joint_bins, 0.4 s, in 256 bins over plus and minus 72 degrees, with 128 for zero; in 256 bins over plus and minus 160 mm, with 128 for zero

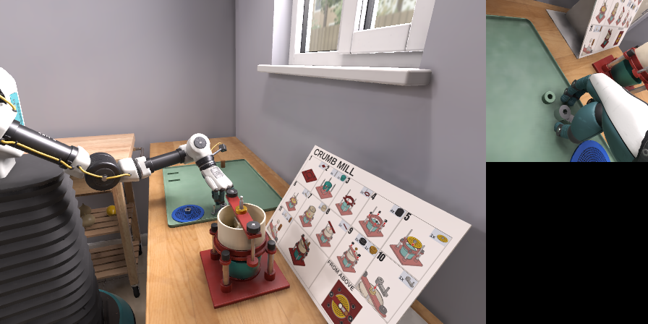R joints 47 -7 54 -41 -87 74, 625 -264 25, 0 0 -100, 33 -95 0, 38, tips 15 21 124, 24 73 126, 7 74 126, -10 40 66, -21 39 60. Torso joints 308. Base. Camera 298 -992 490, 45 82 -36, 88 -48 1

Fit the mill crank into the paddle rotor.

128 128 128 128 128 128 30 128 138 128 128 117 128 128 117 128 128 128 128 128 128 128 128 128 128 128
